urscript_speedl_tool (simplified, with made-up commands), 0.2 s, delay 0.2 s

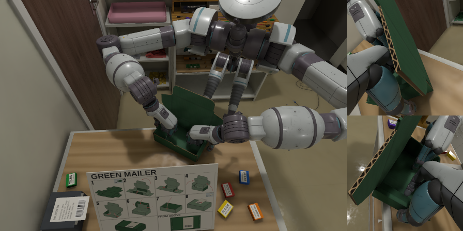R -41 769 508, -17 98 11, 85 20 -49, 22, tips 21 30 153, 22 90 155, 9 54 93. L 120 782 435, 2 100 0, 93 -1 -38, 46, tips 21 -13 153, 21 -103 154, 8 -54 93. Base. Camera 818, 1 79 61, 100 -1 0

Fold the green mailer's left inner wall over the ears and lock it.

right: speedl(in_tool([0.002, -0.014, -0.004, 0.00, 0.00, 0.00]), a=5)
right: rq_move(255)
right: set_thumb([-0.001, 0.009, -0.002])
right: set_index([-0.001, -0.009, -0.003])
right: set_middle([0.000, 0.000, -0.007])
left: speedl(in_tool([0.000, 0.000, 0.000, 0.00, 0.00, 0.00]), a=5)
left: rq_move(152)
left: set_thumb([0.000, 0.000, 0.000])
left: set_index([0.000, 0.000, 0.000])
left: set_middle([0.000, 0.000, 0.000])
set_base([0.000, 0.000, 0.00])
